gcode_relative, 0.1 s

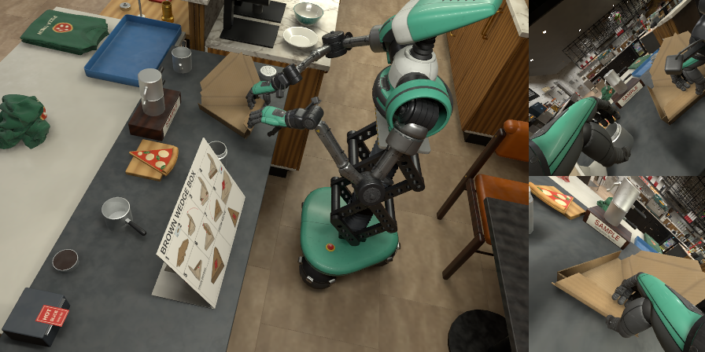R 537 -45 948, 6 0 -100, 98 -16 5, 28, tips 15 25 125, 21 69 126, 4 68 125, -12 67 121, -27 70 109. L 501 193 1070, 35 -12 -93, -88 31 -37, 52, tips 15 -13 124, 21 -80 125, 4 -80 126, -12 -81 122, -27 -83 109. Base. Camera 482 1262 2096, -1 -64 -77, -99 -11 10

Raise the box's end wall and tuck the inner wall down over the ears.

T1 G91 G1 X-0.6 Y-0.4 Z-0.8 A0.0 B0.0 C0.0 S26.1
T2 G91 G1 X0.0 Y0.0 Z0.0 A0.0 B0.0 C0.0 S52.3
